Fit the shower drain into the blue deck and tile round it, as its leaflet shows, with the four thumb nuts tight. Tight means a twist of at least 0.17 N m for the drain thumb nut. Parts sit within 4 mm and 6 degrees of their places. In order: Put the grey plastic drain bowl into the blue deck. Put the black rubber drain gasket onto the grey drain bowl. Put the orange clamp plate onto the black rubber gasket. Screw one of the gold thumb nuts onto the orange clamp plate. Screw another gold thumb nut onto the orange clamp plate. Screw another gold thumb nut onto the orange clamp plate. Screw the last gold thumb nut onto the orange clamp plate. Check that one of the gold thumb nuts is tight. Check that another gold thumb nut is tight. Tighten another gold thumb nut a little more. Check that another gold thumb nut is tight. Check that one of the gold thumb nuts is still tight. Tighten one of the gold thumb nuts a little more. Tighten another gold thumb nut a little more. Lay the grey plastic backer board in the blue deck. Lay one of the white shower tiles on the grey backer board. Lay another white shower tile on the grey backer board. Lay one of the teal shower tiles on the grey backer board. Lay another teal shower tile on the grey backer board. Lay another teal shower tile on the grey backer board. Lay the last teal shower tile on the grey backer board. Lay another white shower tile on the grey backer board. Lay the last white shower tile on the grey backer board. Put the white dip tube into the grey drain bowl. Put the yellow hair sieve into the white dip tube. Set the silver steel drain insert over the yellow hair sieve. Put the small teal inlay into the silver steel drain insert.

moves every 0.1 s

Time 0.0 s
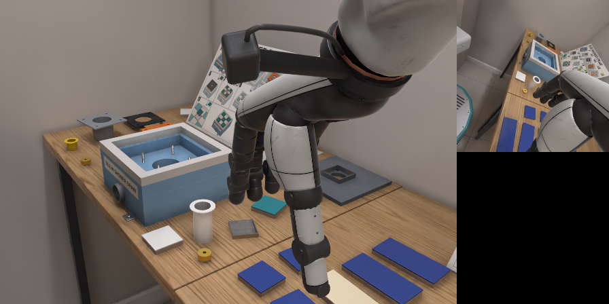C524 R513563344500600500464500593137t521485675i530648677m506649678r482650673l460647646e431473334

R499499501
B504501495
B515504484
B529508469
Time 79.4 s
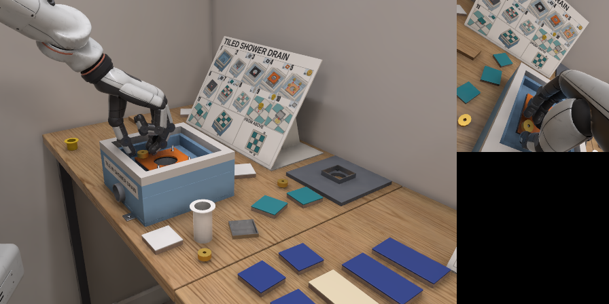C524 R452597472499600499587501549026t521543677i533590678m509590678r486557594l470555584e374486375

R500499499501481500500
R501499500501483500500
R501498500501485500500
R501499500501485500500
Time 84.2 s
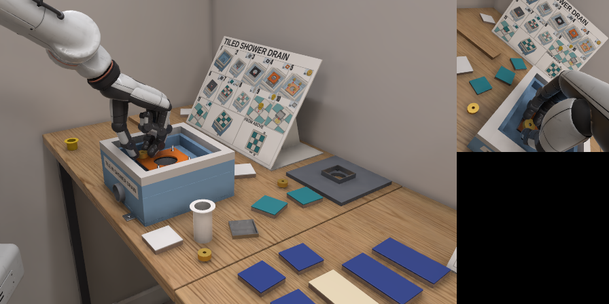C524 R452598472499600500577501564014t521549676i533584677m508584678r486560580l469559572e373486375

R499500500499518499500
R499500500500519499500
R499500500500518500500
R500500500499518500500
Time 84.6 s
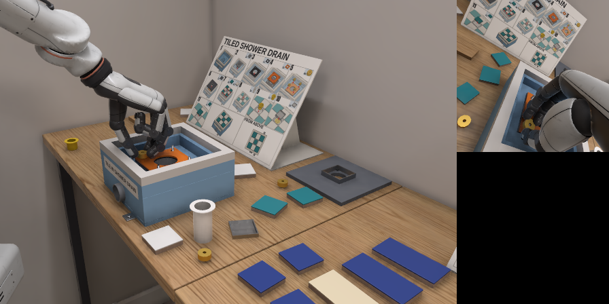C524 R452598472500600501590500544014t521549676i533584677m509584678r486560580l469559572e375485375

R500500501499522500500
R500500501499534500500
R500500500499544500500
R500500501499549500500
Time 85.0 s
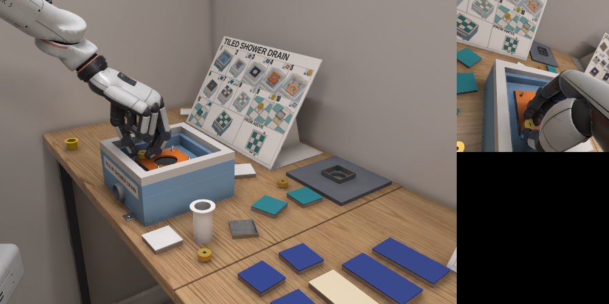C524 R452598472500600501600500493014t522549676i533584677m509584678r486560580l469559572e381485385

R501500501499552501500
R501500500499555501500
R501500500499555501500
R501500500499556501500
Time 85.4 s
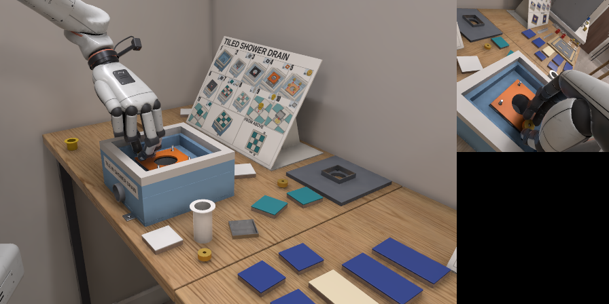C524 R452598472501600501564500423015t521548676i533584677m509584678r486560580l469559572e390489407

R501500499499555502500
R501501499500555502500
R500501499500556502500
R500500499500556502500
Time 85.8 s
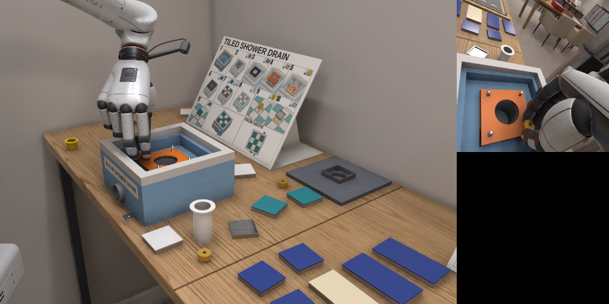C524 R452598472501600500496500400015t521548676i533584677m509584678r486560580l469559572e402498422

R500500498501556501500
R500500498501556501500
R499502498501555501500t501508498m499495498r500501499
R500500498502538500500t500503499i500499500m500498499
